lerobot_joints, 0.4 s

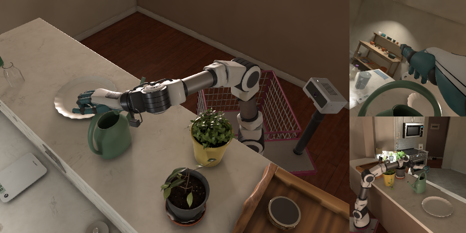R joints 105 12 50 74 -70 54 75, 431 -741 182, -6 -59 -81, -34 -75 57, 0, tips 64 95 80, 23 69 99, 5 71 104, -13 67 100. Camera 1027 -514 840, -66 4 -75, 7 100 0
{"j1.pos": 104.8, "j2.pos": 11.8, "j3.pos": 49.6, "j4.pos": 74.0, "j5.pos": -70.2, "j6.pos": 54.0, "j7.pos": 74.8, "grip.pos": 0, "thumb_x.pos": 64.2, "thumb_y.pos": 95.3, "thumb_z.pos": 79.6, "index_x.pos": 22.9, "index_y.pos": 68.9, "index_z.pos": 99.3, "middle_x.pos": 4.5, "middle_y.pos": 71.5, "middle_z.pos": 104.2, "ring_x.pos": -12.8, "ring_y.pos": 66.6, "ring_z.pos": 99.6}

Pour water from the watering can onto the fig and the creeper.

{"j1.pos": 105.0, "j2.pos": 11.2, "j3.pos": 49.1, "j4.pos": 76.0, "j5.pos": -70.6, "j6.pos": 52.8, "j7.pos": 76.4, "grip.pos": 0, "thumb_x.pos": 64.4, "thumb_y.pos": 95.3, "thumb_z.pos": 79.5, "index_x.pos": 22.9, "index_y.pos": 69.0, "index_z.pos": 99.4, "middle_x.pos": 4.5, "middle_y.pos": 71.5, "middle_z.pos": 104.3, "ring_x.pos": -12.9, "ring_y.pos": 66.6, "ring_z.pos": 99.7}
